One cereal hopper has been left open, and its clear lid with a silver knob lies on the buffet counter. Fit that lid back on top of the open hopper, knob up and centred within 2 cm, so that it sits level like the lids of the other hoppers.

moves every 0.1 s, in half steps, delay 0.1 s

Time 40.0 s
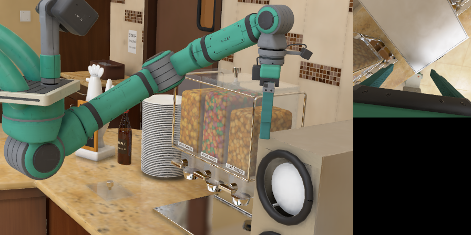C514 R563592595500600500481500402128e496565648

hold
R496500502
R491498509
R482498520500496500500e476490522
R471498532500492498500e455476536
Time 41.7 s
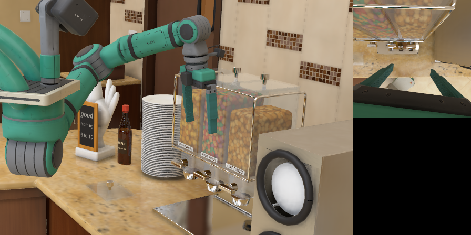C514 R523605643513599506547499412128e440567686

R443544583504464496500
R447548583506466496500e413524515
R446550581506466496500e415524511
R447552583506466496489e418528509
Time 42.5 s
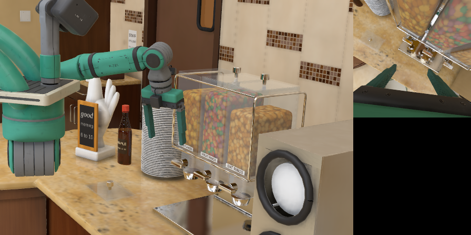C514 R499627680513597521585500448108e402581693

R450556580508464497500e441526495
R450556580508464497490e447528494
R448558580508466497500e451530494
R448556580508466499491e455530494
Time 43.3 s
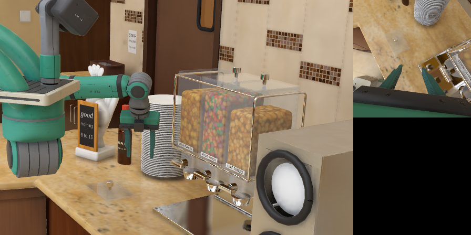C514 R476653715501594535600500499069e380595691

R448558578508464501500
R450558578510464501500
R448560576510466501500e492528499
R448560574508466503500e498526500
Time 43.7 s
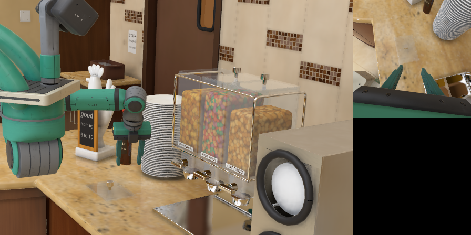C514 R464666733490592539597500526064e376602690

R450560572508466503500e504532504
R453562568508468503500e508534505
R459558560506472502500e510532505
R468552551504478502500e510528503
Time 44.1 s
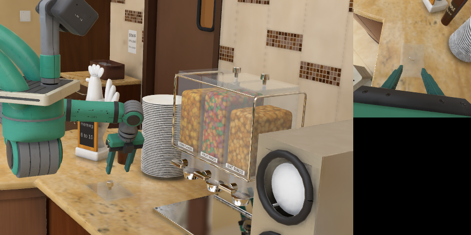C514 R453680748478589539587500549064e377609691

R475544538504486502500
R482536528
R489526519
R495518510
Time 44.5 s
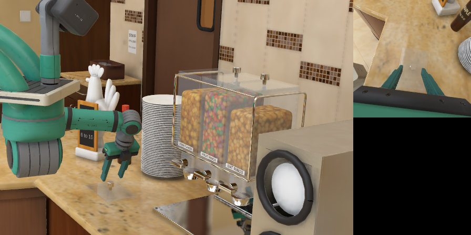C514 R448689756474588538582500557064e378615691

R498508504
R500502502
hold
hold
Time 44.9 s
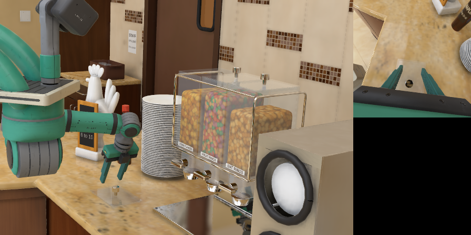C514 R447691757474588539582500557064e378617691

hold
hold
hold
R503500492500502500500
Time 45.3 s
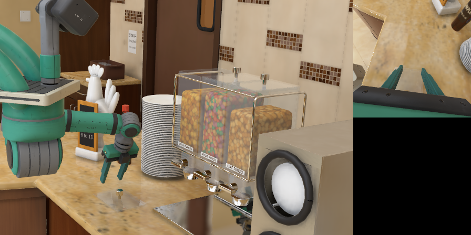C514 R447691757474588539583500557064e378617691

R509500481500504500500
R515500467500508500500
R524498452500512500500e494494498
R529498439500514500500e496492498
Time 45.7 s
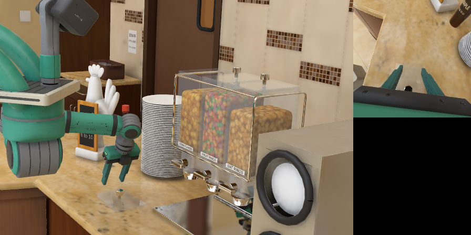C514 R450691752476588540585500553064e377617691

R531500433498516500500e496498498
R527502440498514502500e498500500
R522502452500512500500
R516500469500508500500
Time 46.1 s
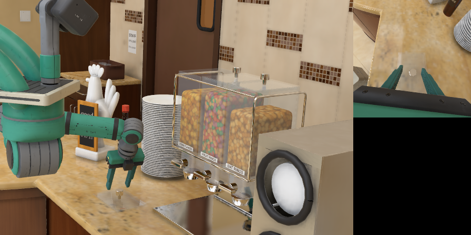C514 R456691739480588543590500543064e376616690

R509500481498504500500
R505500490498502500500
R502500496
hold
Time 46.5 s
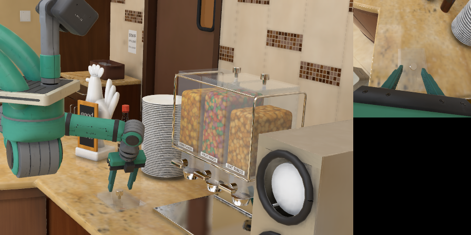C514 R458691735481588543592500540064e376616690

hold
R498504504
R499512510
R497522516
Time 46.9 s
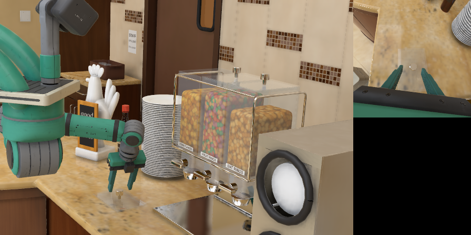C514 R458691735481588543592500540064e376617690

R498528520
R495528518
R495526514e500508500
R497518510
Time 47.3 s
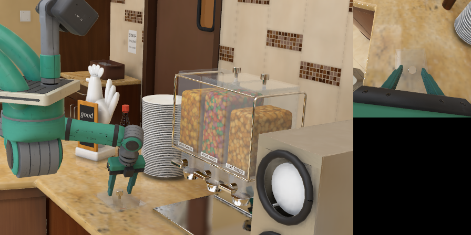C514 R457697739481588543592500540064e376620690

R498510504
hold
hold
R500498500500500500460
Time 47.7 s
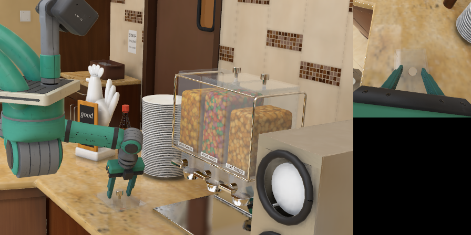C514 R457700740481588543592500540064e376621690

R500500502500500500460
R500500502500500500460
R500500500500500500473
hold
